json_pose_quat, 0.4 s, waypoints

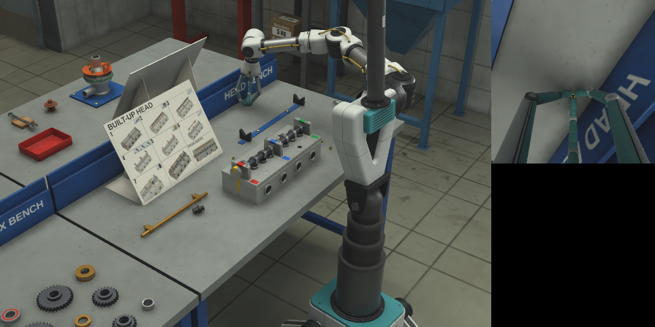R 794 -269 14, 12 1 -99, 99 9 12, 6, tips 0 -9 199, 8 5 200, -9 5 199. Base. Camera -990 1597 1388, 58 -60 -54, -73 -69 -2
{"arm": {"position": [0.794, -0.269, 0.014], "rotation": [0.042, 0.672, 0.738, 0.044], "gripper": 0.006, "thumb": [0.000, -0.009, 0.199], "index": [0.008, 0.005, 0.200], "middle": [-0.009, 0.005, 0.199]}, "base": [0.000, 0.000, 0.000]}

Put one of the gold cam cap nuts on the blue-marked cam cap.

{"arm": {"position": [0.786, -0.269, 0.014], "gripper": 0.000, "thumb": [0.000, -0.004, 0.198], "index": [0.000, 0.000, 0.196], "middle": [-0.002, 0.002, 0.197]}, "base": [0.000, 0.001, 0.000]}
